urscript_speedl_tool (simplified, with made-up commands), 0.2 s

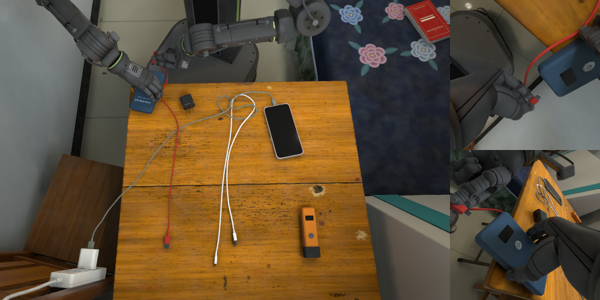R -235 882 503, -3 99 -15, 98 -1 -20, 61, tips 15 4 105, 17 78 105, 3 78 105, -10 78 102, -23 71 91. L -218 887 617, -97 15 16, -16 -98 -7, 0, tips 13 -34 104, 20 -46 106, 5 -44 104, -9 -35 47, -18 -36 43. Base. Camera 1551, 0 94 34, 100 0 0

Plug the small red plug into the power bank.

right: speedl(in_tool([-0.001, 0.000, -0.005, 0.00, 0.00, 0.00]), a=5)
right: rq_move(107)
right: set_thumb([0.000, 0.000, 0.000])
right: set_index([0.000, 0.000, 0.000])
right: set_middle([0.000, 0.000, 0.000])
right: set_ring([0.000, 0.000, 0.000])
right: set_little([0.000, 0.000, 0.000])
left: speedl(in_tool([0.039, 0.004, -0.008, 0.25, -0.37, 0.10]), a=5)
left: rq_move(255)
left: set_thumb([0.000, 0.000, 0.000])
left: set_index([0.000, 0.000, 0.000])
left: set_middle([0.000, 0.000, 0.000])
left: set_ring([0.000, 0.000, 0.000])
left: set_little([0.000, 0.000, 0.000])
set_base([0.000, 0.000, 0.00])
